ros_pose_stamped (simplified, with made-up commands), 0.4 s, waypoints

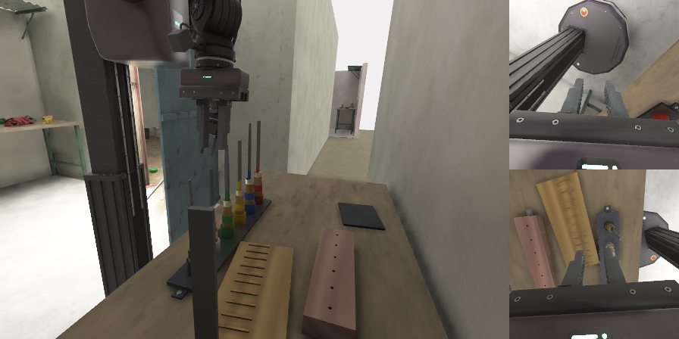R 291 -342 300, -4 -10 -99, -96 29 1, 26. L 144 218 156, -19 -23 -96, 97 10 -21, 30. Base. Camera 389 -784 379, -5 96 -28, 100 5 2
right_pose: {position: {x: 0.2913, y: -0.3421, z: 0.2995}, orientation: {x: 0.596, y: -0.801, z: 0.029, w: 0.043}}
right_gripper: {position: 0.0262}
left_pose: {position: {x: 0.1441, y: 0.2183, z: 0.1560}, orientation: {x: 0.653, y: 0.742, z: -0.150, w: 0.007}}
left_gripper: {position: 0.0297}
base: {forward: 0.0000, left: 0.0000, turn_left: 0.000}

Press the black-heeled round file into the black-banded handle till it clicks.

right_pose: {position: {x: 0.2994, y: -0.3447, z: 0.3050}, orientation: {x: 0.595, y: -0.802, z: 0.031, w: 0.043}}
left_pose: {position: {x: 0.1434, y: 0.2182, z: 0.1561}, orientation: {x: 0.653, y: 0.742, z: -0.150, w: 0.007}}
base: {forward: 0.0000, left: 0.0002, turn_left: 0.000}
